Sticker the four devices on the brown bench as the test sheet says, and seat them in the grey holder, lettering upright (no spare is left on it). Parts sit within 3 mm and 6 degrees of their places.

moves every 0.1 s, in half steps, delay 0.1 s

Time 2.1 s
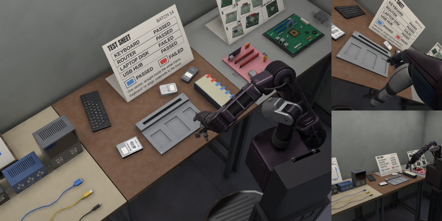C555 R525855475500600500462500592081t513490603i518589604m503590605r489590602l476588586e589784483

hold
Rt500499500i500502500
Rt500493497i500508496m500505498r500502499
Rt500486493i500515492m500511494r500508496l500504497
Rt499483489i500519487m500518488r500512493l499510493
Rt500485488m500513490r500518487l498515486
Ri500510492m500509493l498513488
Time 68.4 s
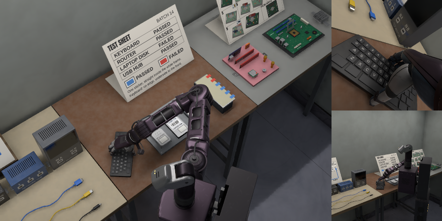C555 R443905476499600499400499504081t513490603i518589604m504589604r490589602l477585587e525841501

R474500505501492502500 B497513481
R474500505501492502500 B497514480
R472500506500490500500 B496515479
R470500507500490500500e472492504 B496515479
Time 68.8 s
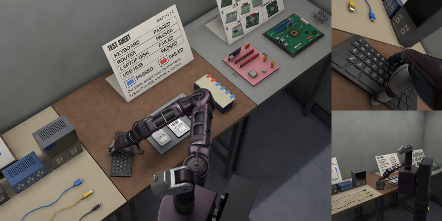C555 R443905476498600499400498504081t513490603i518589604m504589604r490589602l477585587e527840495

R470500507501490502500e474490503 B496515478
R470500507501490502500 B497516477
R470500507501488502500 B497517476
R470500507500488500500t499512502i500490503r500494502 B496517476
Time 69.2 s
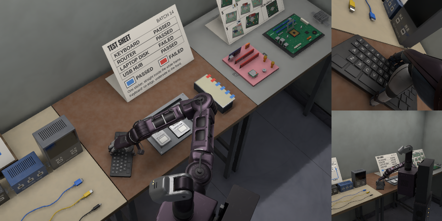C555 R442905476498600499400498504081t513490603i518589604m504589605r490589602l477585587e528839489

R469500507500490500500 B496517476
R469500507502490499500 B496517476
R467502508501490502500i500489503r500495501 B496518475
R467500508501488502500 B496518475
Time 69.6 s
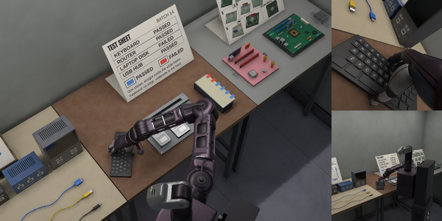C555 R442904476498600500400498504081t513490603i518589604m504589605r489589602l477585587e529838481

R467500508500488500500 B496518475
R467502508500488500500 B496518474
R467500508500488500500 B496518474
R467502508500488500500 B496518474
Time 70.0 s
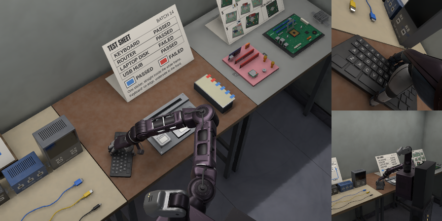C555 R442904476498600499400498503081t513490603i518589604m504589605r489589602l477585587e528838474

R465500509502488499500 B496518474
R467500508503490501500 B496518475
R467500508501490502500e467500503 B496518475
R466502506500490500500e463502505 B496518475
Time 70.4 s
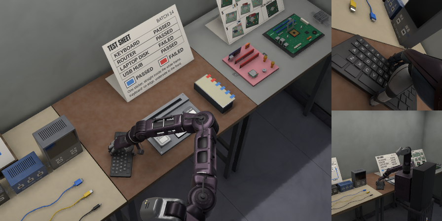C555 R442904476498600500400498503081t513490603i518589604m504589605r489588602l477585587e527838466

R464502507500488500500e463502503 B496518475
R466500506500488500500 B496518475
R466500506500488500500 B496518475
R466500506500490500500 B496517476
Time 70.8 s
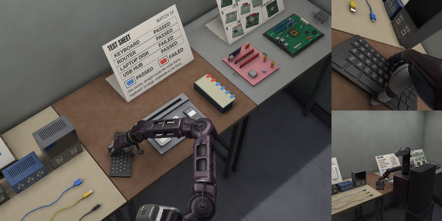C555 R442904475498600499400498503081t513490603i518589604m504589605r489588602l477585587e525839459

R469502507503490501500 B496516477
R470500507503490501500 B496516477
R470500507500490500500 B496516477
R470500507500490500500 B496516478
